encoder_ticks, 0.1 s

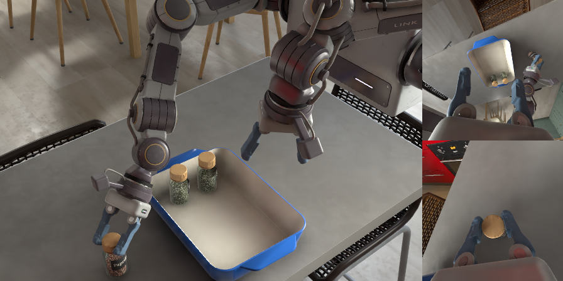R joints 94 8 49 69 18 19 134, 588 -42 84, 72 27 -64, 34 -94 0, 31. L joints 154 23 41 105 46 -51 45, 376 147 315, 2 -15 -99, 81 -58 11, 72. Torso joints 591. Camera 862 628 893, -47 -62 -63, -79 61 -1
3114,2141,2609,2828,2249,2264,3574,31,3799,2307,2518,3245,2575,1463,2561,72,591

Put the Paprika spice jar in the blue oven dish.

3164,2162,2630,2887,2289,2269,3592,22,3798,2306,2518,3245,2575,1463,2561,72,591
